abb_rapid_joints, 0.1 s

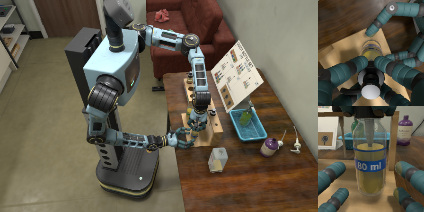R joints -23 2 -20 87 -19 23 101, 432 -39 54, 90 44 -4, 44 -90 0, 58, tips 19 -37 131, 19 36 131, -19 37 131, -19 -37 131. L joints 86 8 -106 81 -92 73 -111, 456 -26 143, 1 0 -100, -100 9 -1, 6, tips 19 11 130, 19 -11 130, -19 -13 131, -19 13 131. Torso joints 712. Base. Camera 426 -781 1132, -15 64 -75, 97 23 0
T_ROB_R: MoveAbsJ [-22.9,1.9,-19.5,87.3,-18.6,22.9,100.9], vmax, fine, tool0;
T_ROB_R: g_MoveTo 57.7;
T_ROB_R: Set_thumb [18.8,-37.5,130.6];
T_ROB_R: Set_index [18.6,36.5,130.7];
T_ROB_R: Set_middle [-18.6,36.8,131.0];
T_ROB_R: Set_ring [-18.6,-37.1,131.1];
T_ROB_L: MoveAbsJ [86.1,7.6,-106.2,80.8,-91.7,72.7,-111.1], vmax, fine, tool0;
T_ROB_L: g_MoveTo 6.2;
T_ROB_L: Set_thumb [18.9,11.1,129.7];
T_ROB_L: Set_index [18.6,-11.3,130.2];
T_ROB_L: Set_middle [-18.6,-12.9,130.8];
T_ROB_L: Set_ring [-18.6,12.6,130.5];
Set_torso [712.1];
Set_base [0.0,0.0,0.0];

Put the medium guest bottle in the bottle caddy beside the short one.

T_ROB_R: MoveAbsJ [-28.3,4.1,-18.8,91.3,-17.9,24.9,100.5], vmax, fine, tool0;
T_ROB_R: g_MoveTo 58.4;
T_ROB_R: Set_thumb [18.9,-38.1,130.6];
T_ROB_R: Set_index [18.6,37.5,130.7];
T_ROB_R: Set_middle [-18.6,37.9,131.0];
T_ROB_R: Set_ring [-18.6,-37.7,130.5];
T_ROB_L: MoveAbsJ [91.2,10.7,-102.8,85.6,-88.2,77.4,-97.4], vmax, fine, tool0;
T_ROB_L: g_MoveTo 0.0;
T_ROB_L: Set_thumb [18.6,7.5,128.1];
T_ROB_L: Set_index [18.6,-2.1,126.7];
T_ROB_L: Set_middle [-18.6,-1.5,126.4];
T_ROB_L: Set_ring [-18.6,0.7,126.2];
Set_base [-0.1,-0.1,0.0];
